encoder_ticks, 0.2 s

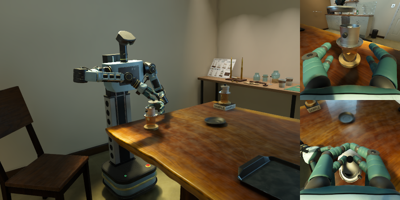R joints 105 57 -106 126 -108 33 -61, 486 -45 228, 48 62 -62, 79 -61 0, 0, tips 19 -5 130, 19 6 130, -19 14 131, -19 -14 131. L joints -9 29 -28 120 -98 25 -151, 424 -3 105, 52 -85 -10, -85 -52 0, 88, tips 18 52 131, 19 -52 131, -19 -53 131, -19 52 131. Torso joints 639. Base. Camera 1710 -1025 609, -77 59 -25, 62 79 -5
3241,2697,839,3486,815,2429,1349,0,19,-5,130,19,6,130,-19,14,131,-19,-14,131,1947,2380,1732,3408,938,2332,325,88,18,52,131,19,-52,131,-19,-53,131,-19,52,131,639,0,0,2048

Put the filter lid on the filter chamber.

3230,2747,825,3519,801,2419,1331,0,19,2,126,19,-7,123,-19,-2,124,-19,2,124,1947,2380,1732,3408,938,2332,325,88,18,52,131,19,-52,131,-19,-52,131,-19,52,131,639,0,0,2048
